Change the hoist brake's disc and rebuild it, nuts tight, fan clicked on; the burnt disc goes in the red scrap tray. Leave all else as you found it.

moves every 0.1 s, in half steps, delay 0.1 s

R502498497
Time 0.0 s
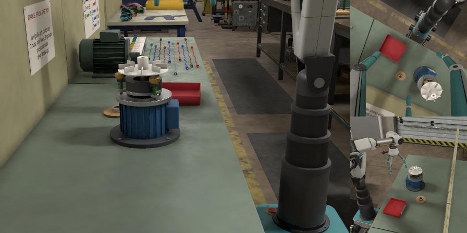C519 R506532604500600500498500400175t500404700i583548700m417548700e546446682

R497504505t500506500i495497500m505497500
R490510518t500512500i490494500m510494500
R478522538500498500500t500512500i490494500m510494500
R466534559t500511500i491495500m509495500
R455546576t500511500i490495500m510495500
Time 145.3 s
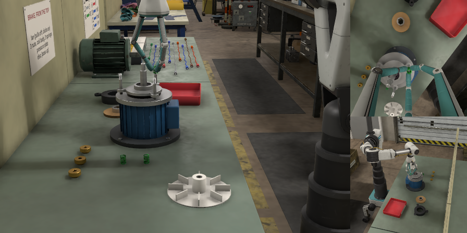C519 R484571560500600500600500502010t500490698i511505699m490506699e538486630

R510442444501490498500
R516460411503482500500e460466453
R520484380503478500500e442464433
R522508364500476500500e432470419
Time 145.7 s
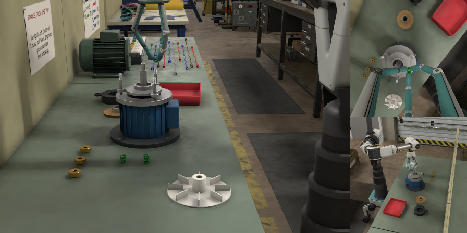C519 R486564548500600501599500510010t500490698i511505699m490506699e532481622

R525528359500476500500
R525544359498474499500
R525560366497474500500
R523574372497474500500
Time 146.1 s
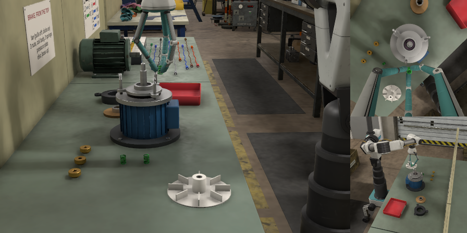C519 R489570526500600501597499524010t500490698i511505699m490506699e520478607

R521588383499476502500
R520600392499476502500e434538403
R518612405499476502500e440546407
R516622418500474500500
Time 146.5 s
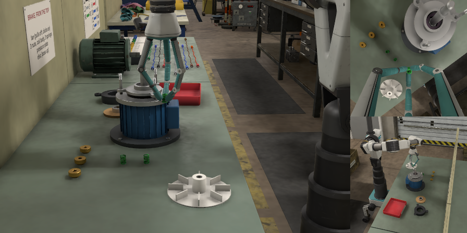C519 R492586509500600501593500537010t500490698i511505699m490506699e508483590

R515628437498474499500
R509630455497476500500
R507616473499482502500
R504596483499488502500
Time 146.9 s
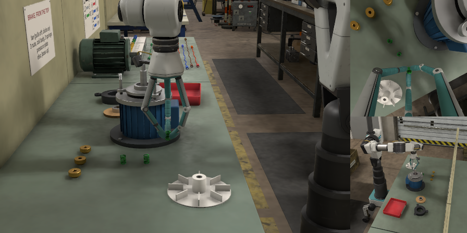C519 R494606500500600500587499549010t500490698i511505699m490506699e501495579

R503568492
R503544495
hold
Rt500505499i488495496m510493496
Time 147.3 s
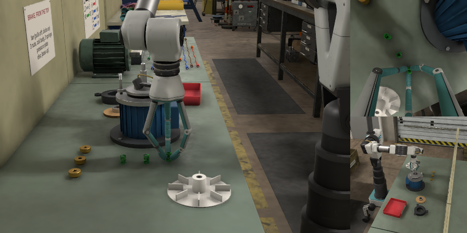C519 R494615499500600500586500551010t500490698i511505699m490506699e500501577

R501502498
hold
hold
hold
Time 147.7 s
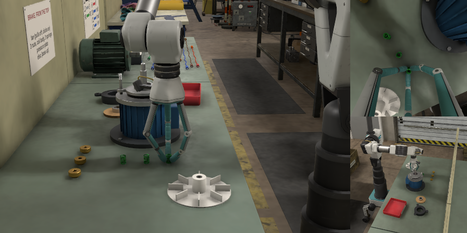C519 R494616499500600500586500551010t500489699i510505699m489504699e500501577

Rt500505498i493496497m509497497
Rt500502499i497499499m503499499
Rt500499500i501500500m499500500
Rt500498500i501501500m499500500
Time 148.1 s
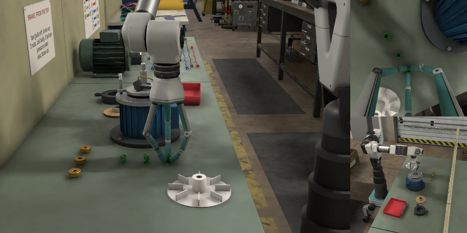C519 R494616499500600500586500551012t500488699i511506699m488505699e500501577

Rt500498500i501501500m498501500
R503496500t500498500i502501500m498501500
R503480500t500495500i505503500m495503500
R503458500500498500500t500489500i510506500m491506500
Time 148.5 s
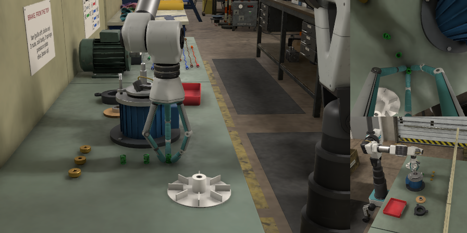C519 R494615499500600500586500551019t500485699i514508699m485506699e500501577

R500426500500496500500t500485500i513508500m488509500e513454519
R498398506500490500500t500483500i515509500m486510500
R496378517500484500500t500486500i513507500m488508500
R492370529500478500500
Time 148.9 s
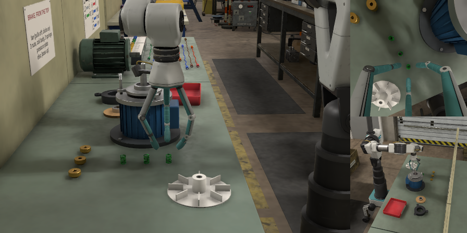C519 R493602500500600500584500555058t500464699i531518699m469518699e502492581

R486372544500476500500
R482376558500474500500i501501500
R477382572501472498500
R473390584503472500500
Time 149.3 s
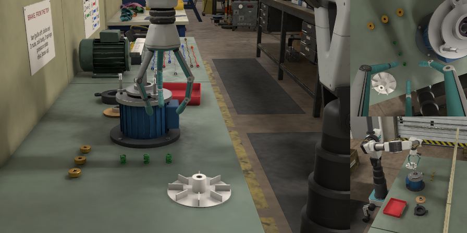C519 R490582509500600499575501566065t500461699i534520699m466519699e509484593

R469400593503472500500e555474582
R466412598502472501500e558480584
R463422606500474500500
R461434612500474500500
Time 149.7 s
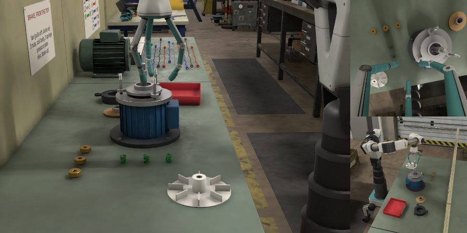C519 R485567525499600500564500577065t500461699i534520699m466519699e518481606

R461452612501474498500
R466472605501474498500
R472498583503478500500
R482522558502482501500
